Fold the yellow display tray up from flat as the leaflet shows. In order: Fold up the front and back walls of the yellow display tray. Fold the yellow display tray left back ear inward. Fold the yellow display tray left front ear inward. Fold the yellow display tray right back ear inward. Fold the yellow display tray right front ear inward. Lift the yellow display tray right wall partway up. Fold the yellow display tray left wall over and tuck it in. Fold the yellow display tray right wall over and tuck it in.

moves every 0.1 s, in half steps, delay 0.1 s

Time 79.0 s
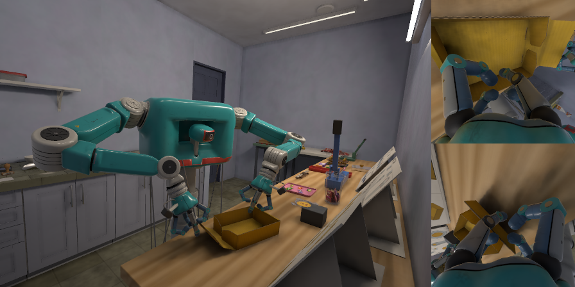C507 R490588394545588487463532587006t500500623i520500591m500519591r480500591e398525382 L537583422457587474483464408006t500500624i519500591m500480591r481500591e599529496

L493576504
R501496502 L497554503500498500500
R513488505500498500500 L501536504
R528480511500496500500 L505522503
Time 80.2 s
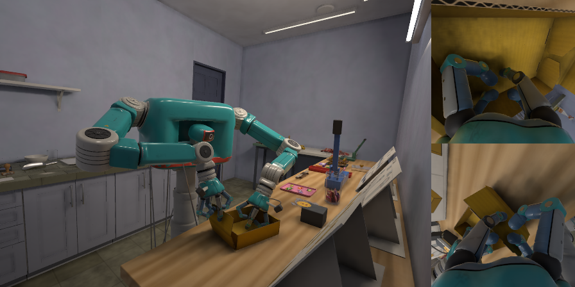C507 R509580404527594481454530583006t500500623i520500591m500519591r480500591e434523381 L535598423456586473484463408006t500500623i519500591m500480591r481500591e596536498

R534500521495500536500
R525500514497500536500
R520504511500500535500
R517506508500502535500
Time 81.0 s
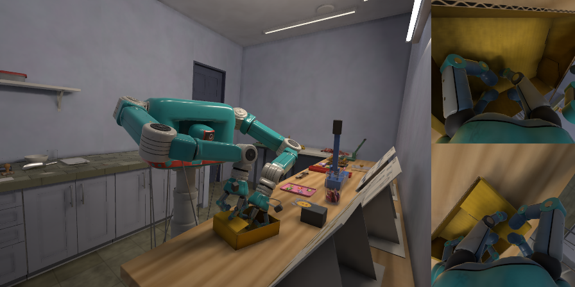C507 R517583409476595478446506584006t500500624i520500591m500519591r480500591e464519395 L535598423456586473484463408006t500500623i519500591m500480591r481500591e596536498

Lt500500501
Rt500499500
hold
hold
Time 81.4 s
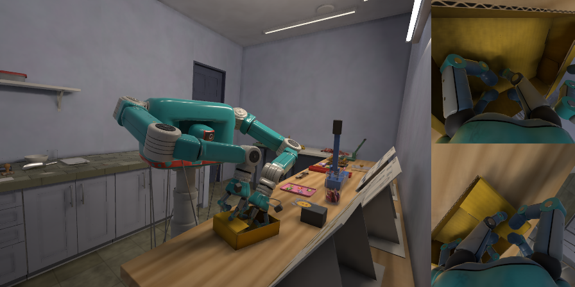C507 R517583409475594478446505584006t500500624i520500591m500519591r480500591e464519395 L535598423456586473484463408006t500499623i519500591m500480591r481500591e596536498

R500514498509502498500 Lt500502501
R502528499515504496500
R506528501512504495500
R509518504
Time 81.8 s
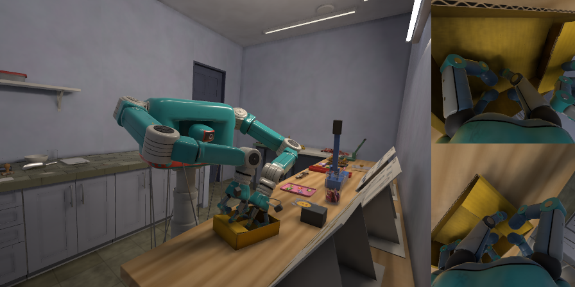C507 R518587409477596486448500585005t500500623i520500591m500519591r480500591e462522394 L535598423456586473484463408006t500500623i519500591m500480591r481500591e596536498

R511516505502500499500t500499500
R509514504 Lt500502500
R504510501500500498500
hold
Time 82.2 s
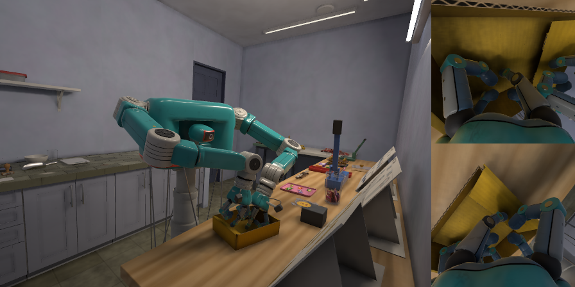C507 R519590410478597487448500585005t500501622i520500591m500519591r480500591e463524396 L535598423456586473484463408007t500500623i519500591m500480591r481500591e596536498

Rt500498501 Lt500501501
Lt500500501
R500500498500500502500t500498502
R493508494493500513500
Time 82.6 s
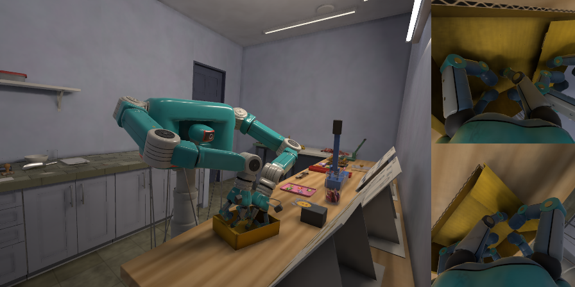C507 R519590410477596486448500585005t500501623i520500591m500519591r480500591e463524396 L535598423456586473484463408006t500500623i519500591m500480591r481500591e596536498

R486516490486500523500t500497502
R486516490486500523500
R488512491489500518500
R487506493493500511500
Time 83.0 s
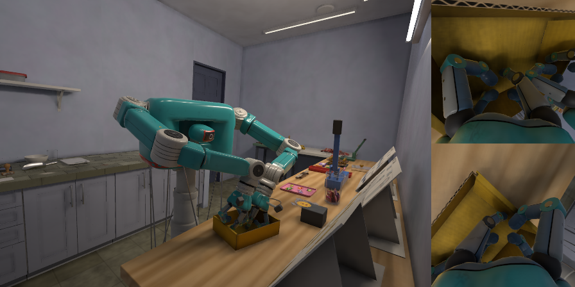C507 R517593409464591478448500585005t500501623i520500591m500519591r480500591e469524401 L535598423456586473484463408006t500500623i519500591m500480591r481500591e596536498

R485504492
R486504490
Lt500498500
Rt500497502 Lt500497499
